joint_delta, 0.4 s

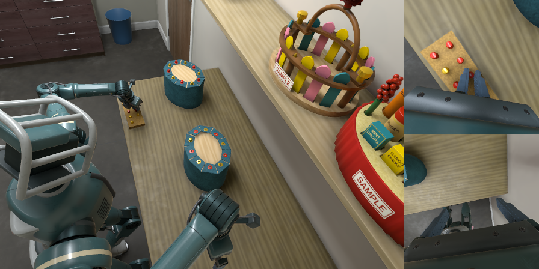R joints -14 140 38 92 -41 100 -151, 385 -288 413, 0 0 -100, 0 -100 0, 110. L joints 116 111 -124 111 -118 72 -127, 318 575 38, 23 24 -94, 72 -70 0, 13. Torso joints 345. Base. Camera 263 -437 1080, 26 56 -79, 94 -33 7

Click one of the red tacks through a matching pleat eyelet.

R500500500499500500500500 L504495585526544579463487 B500500500
